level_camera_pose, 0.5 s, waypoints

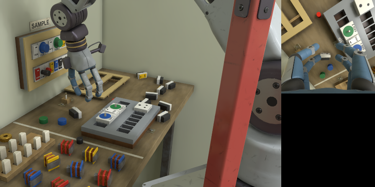R -144 405 916, 17 98 12, 63 -2 -78, 43, tips 18 -30 146, 18 29 146, -18 28 146, -18 -29 146. Base. Camera 1265, 2 40 92, 100 -5 0
R464601479517598512563498422043t500500500i500500500m500500500r500500500 B500500500

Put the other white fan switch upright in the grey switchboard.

R459606479511599509562501422053t500496500i500506501m500506501r500495501
